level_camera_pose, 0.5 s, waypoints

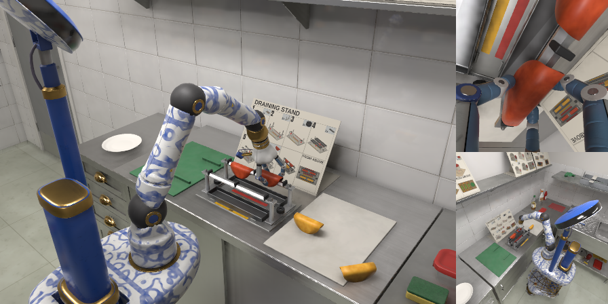R 127 808 1309, 24 96 13, 63 -26 73, 49, tips 0 -33 147, 27 17 146, -27 17 146. Base. Camera 1816, -2 47 88, 100 4 0
R532702577524596513563474573049t500500500i500500500m500500500 B500500500

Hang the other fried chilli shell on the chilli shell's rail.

R532706577524596513563474573046t500502500i501499500m499499500
